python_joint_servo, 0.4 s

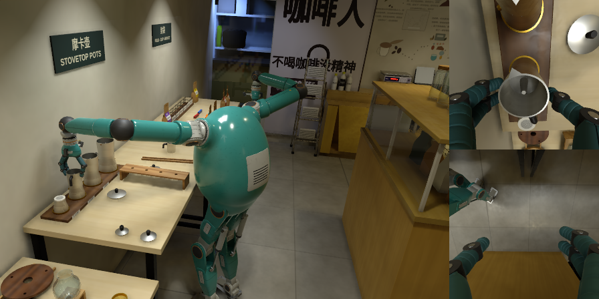R joints 95 138 -75 125 115 -97 65, 196 -490 1108, -1 -1 -100, 58 -82 0, 100, tips 0 -60 145, 12 58 146, -12 58 147. L joints 62 103 -66 74 -73 82 -166, 371 640 990, 0 1 -100, -90 -44 0, 59, tips 0 39 145, 12 -37 146, -12 -37 146. Torso joints 482. Base. Camera -1048 1248 1734, 60 -70 -39, -75 -66 5
right.servo_j([1.653, 2.400, -1.309, 2.188, 2.011, -1.692, 1.141])
right.gripper.move(0.100)
right.move_thumb(0.000, -0.060, 0.145)
right.move_index(0.012, 0.058, 0.146)
right.move_middle(-0.012, 0.058, 0.147)
left.servo_j([1.087, 1.792, -1.145, 1.299, -1.275, 1.430, -2.894])
left.gripper.move(0.059)
left.move_thumb(0.000, 0.039, 0.145)
left.move_index(0.012, -0.037, 0.146)
left.move_middle(-0.012, -0.037, 0.146)
torso.move(0.482)
base.move(0.000, 0.000, 0.000)

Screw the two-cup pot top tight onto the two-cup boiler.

right.servo_j([1.651, 2.397, -1.312, 2.187, 2.010, -1.691, 1.142])
right.gripper.move(0.101)
right.move_thumb(0.000, -0.060, 0.146)
right.move_middle(-0.012, 0.058, 0.146)
left.servo_j([1.153, 1.797, -1.182, 1.289, -1.275, 1.465, -2.681])
left.gripper.move(0.068)
left.move_thumb(0.000, 0.045, 0.145)
left.move_index(0.012, -0.043, 0.146)
left.move_middle(-0.012, -0.043, 0.147)
